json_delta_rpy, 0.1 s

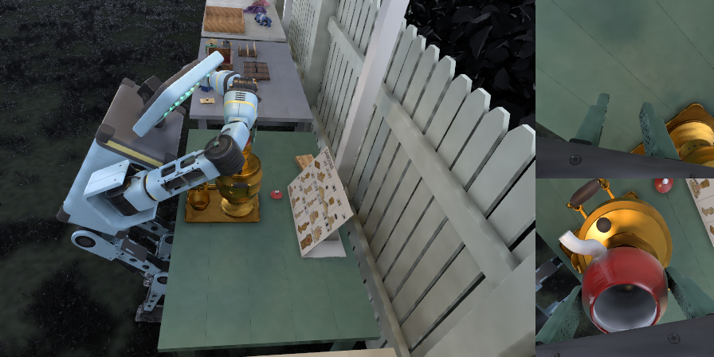R 432 62 395, 0 0 -100, 94 -34 0, 89. L 470 376 222, 0 0 -100, 50 -87 0, 36. Base. Camera 370 -1015 1155, 13 73 -67, 99 -9 9

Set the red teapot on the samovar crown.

{"right": {"position": {"x": -0.1, "y": -0.6, "z": -5.2}, "rotation": {"roll": 0.2, "pitch": 0.2, "yaw": 0.0}, "grip": 0.72}}
